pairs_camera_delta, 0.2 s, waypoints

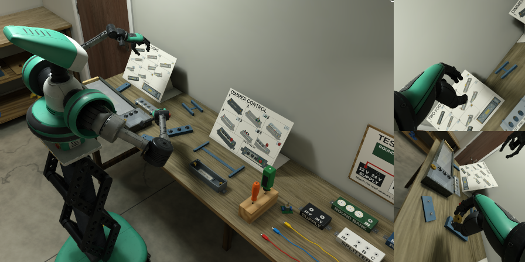R -196 -33 2010, 13 57 81, -38 -72 57, 17, tips 14 29 124, 24 61 126, 6 63 126, -10 43 56, -22 42 51. L -307 -454 2143, 23 58 78, -89 45 -7, 40, tips 15 -19 124, 23 -74 125, 6 -74 126, -10 -40 66, -22 -39 60. Base. Camera 2232, 2 -78 -62

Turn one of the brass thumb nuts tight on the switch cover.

R: position x=+0 y=+0 z=+0 grip=-15 thumb thumb_x=+1 thumb_y=+11 thumb_z=-3 index index_x=-1 index_y=-5 index_z=-1 middle middle_x=+0 middle_y=-7 middle_z=-2 ring ring_x=+0 ring_y=-1 ring_z=+1 little little_x=+0 little_y=+0 little_z=+0 | L: position x=+0 y=+0 z=+0 grip=-1 thumb thumb_x=+0 thumb_y=+0 thumb_z=+0 index index_x=+0 index_y=+0 index_z=+0 middle middle_x=+0 middle_y=+0 middle_z=+0 ring ring_x=+0 ring_y=+0 ring_z=+0 little little_x=+1 little_y=+0 little_z=+0 | base forward=+0 left=+0 turn_left=+0.0
